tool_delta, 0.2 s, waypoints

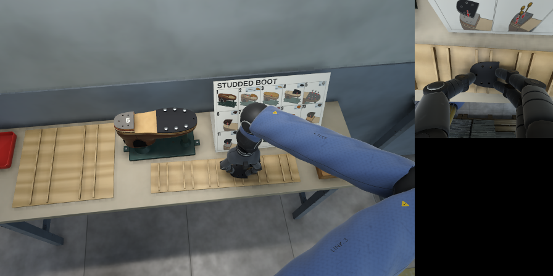R 142 1079 425, 0 100 0, 100 0 8, 40, tips 0 -29 176, 15 33 178, -15 33 178. Base. Camera 1898, 2 89 46, 100 -2 0

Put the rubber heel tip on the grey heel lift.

R500501480501500500486t500508498i500495499m500496499 B500500500
